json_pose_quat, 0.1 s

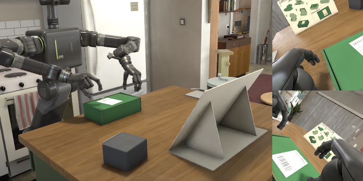R 440 -179 138, 53 21 -82, 76 31 57, 55, tips 15 12 124, 24 81 126, 6 82 126, -10 40 66, -21 39 59. L 494 54 102, 3 -21 -98, -98 16 -7, 73, tips 15 -3 125, 24 -91 126, 7 -91 125, -10 -41 66, -21 -39 59. Base. Camera 1352 -1160 521, -54 79 -28, 83 55 -4
{"right": {"position": [0.440, -0.179, 0.138], "rotation": [0.169, 0.534, 0.791, 0.248], "gripper": 0.055, "thumb": [0.015, 0.012, 0.124], "index": [0.024, 0.081, 0.126], "middle": [0.006, 0.082, 0.126], "ring": [-0.010, 0.040, 0.066], "little": [-0.021, 0.039, 0.059]}, "left": {"position": [0.494, 0.054, 0.102], "rotation": [0.057, 0.640, -0.761, 0.092], "gripper": 0.073, "thumb": [0.015, -0.003, 0.125], "index": [0.024, -0.091, 0.126], "middle": [0.007, -0.091, 0.125], "ring": [-0.010, -0.041, 0.066], "little": [-0.021, -0.039, 0.059]}, "base": [0.000, 0.000, 0.000]}

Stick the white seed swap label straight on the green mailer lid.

{"right": {"position": [0.441, -0.174, 0.135], "index": [0.024, 0.082, 0.126], "ring": [-0.010, 0.040, 0.065]}, "left": {"position": [0.493, 0.052, 0.096], "middle": [0.006, -0.091, 0.125]}}
